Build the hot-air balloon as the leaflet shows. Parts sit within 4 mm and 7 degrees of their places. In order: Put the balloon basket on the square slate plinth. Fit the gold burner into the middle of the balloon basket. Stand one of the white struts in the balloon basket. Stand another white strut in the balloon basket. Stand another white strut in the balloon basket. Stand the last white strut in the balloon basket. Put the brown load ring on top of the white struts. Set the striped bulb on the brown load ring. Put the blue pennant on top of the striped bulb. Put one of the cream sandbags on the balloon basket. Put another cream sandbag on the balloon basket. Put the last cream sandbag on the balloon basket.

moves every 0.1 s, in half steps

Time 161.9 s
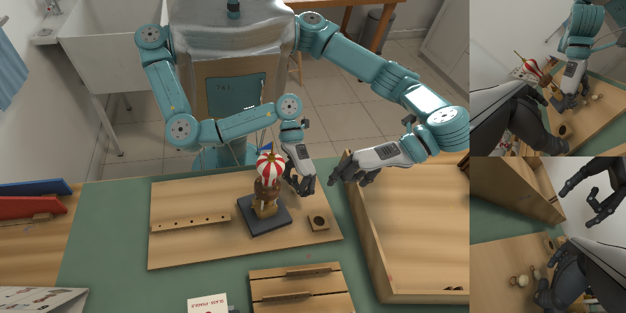C549 R538659357479594474547486413014t517526606i517568608m506543574e465633385 L564633345474597496595526516050t515498625i515409626m506456574e608612415

R500502500
R500510500500502500500
R500518502500504500500e502496498
R500518502e499492496
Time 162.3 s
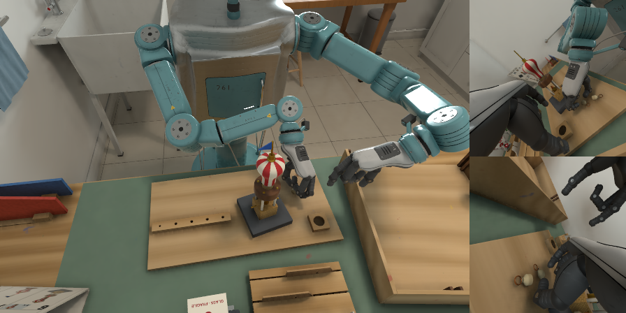C549 R538661357479594474546486412014t517526606i517568608m506543574e465633385 L564633345474597496595526516050t515498625i515409626m506456574e608612415

R500516500e497492494
R500516500e497494496
R500512500e497494496
R500506500e499494496
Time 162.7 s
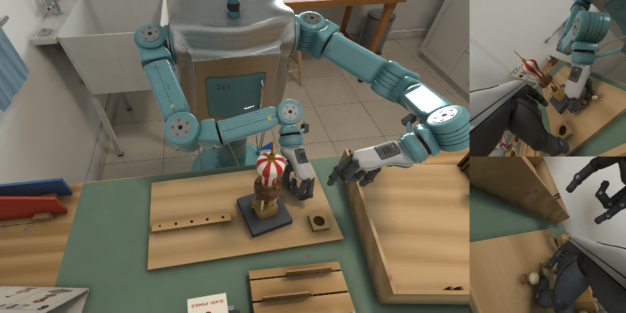C549 R538664357479594474546486412013t517527606i517568608m506543574e464631384 L564633345474597496595526516050t515498625i515409626m506456574e608612415

hold
hold
Rt501500501
Rt501502501i500497500
Rt501504501i500495500
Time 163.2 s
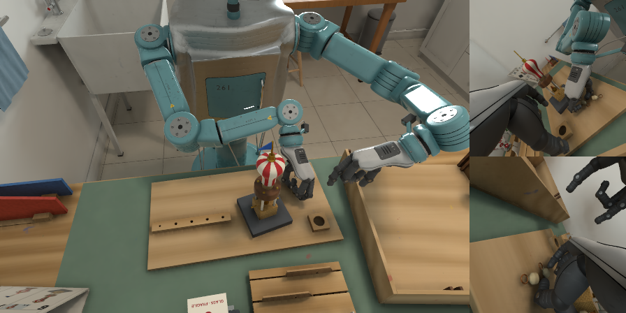C549 R538664357479594474546486412012t516527606i517566608m506543574e464631383 L564633345474597496595526516050t515498625i515409626m506456574e608612415

Ri501494500
Rt501503500i501494499
Rt501502500i501494499
Rt501502500i501495500
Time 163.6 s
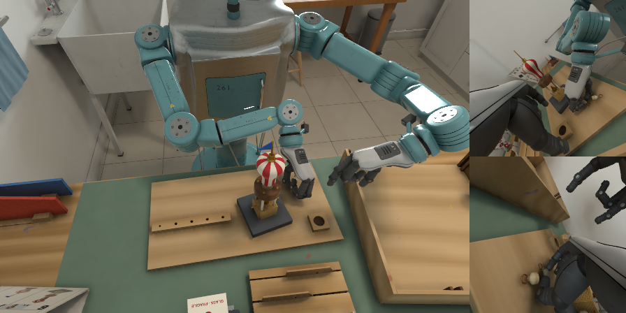C549 R538664357479594474546486412005t517531606i518559608m506543574e464631383 L564633345474597496595526516050t515498625i515409626m506456574e608612415

Rt501503500i500495500
Rt501499501i500499500
Rt501501499i500498498m500500498
Rm500500497
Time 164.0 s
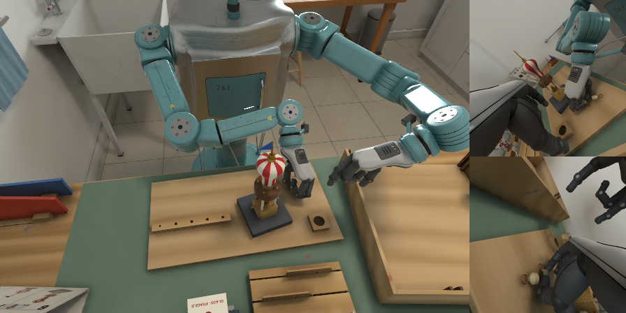C549 R538664357479594474546486412004t517532606i518558608m506543573e464631383 L564633345474597496595526516050t515498625i515409626m506456574e608612415

Rt501503499i501496498m500500497
R500492500m500500497
R500482500t500501500m500500497e501480494
R500480500e501474492
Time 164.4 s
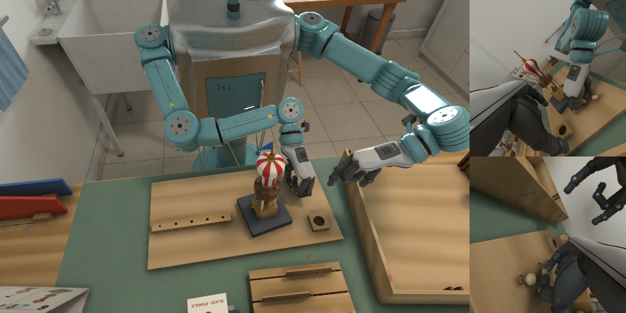C549 R538661357479594474546486412003t518533606i519558608m506544569e464629383 L565633345474597496595526516050t515498625i515409626m506456574e608612415

R500484500i500496498m500500497e501478492
hold
Rm500500499
hold
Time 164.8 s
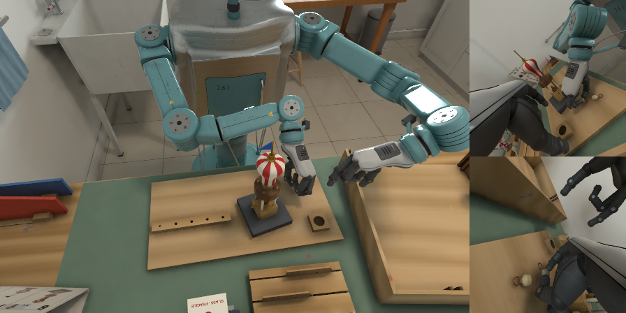C549 R538660357479594474546486412003t518532606i518558608m506544567e464626382 L564633345474597496595526516050t515498625i515409626m506456574e608612415

hold
R496482501503502494500e491484491
R491464505506504487500e478470483
R470460518511506478500e452468474
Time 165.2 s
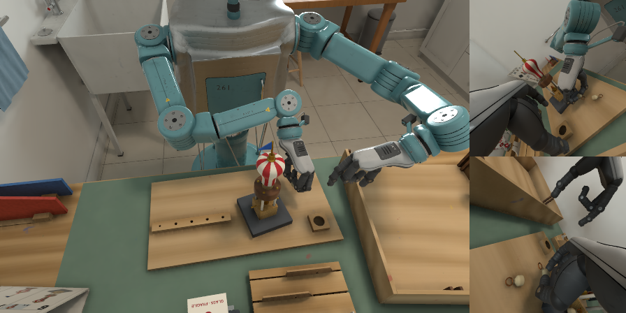C549 R537655358485596477543486411003t518532606i518558608m506544567e462623380 L565633345474597496595526516050t515498625i515409626m506456574e608612415

R450470535514508472500e430488475
R435482545514508468500e417516485
R430492549514508468500e412524491
R426498552514508468500e406518494
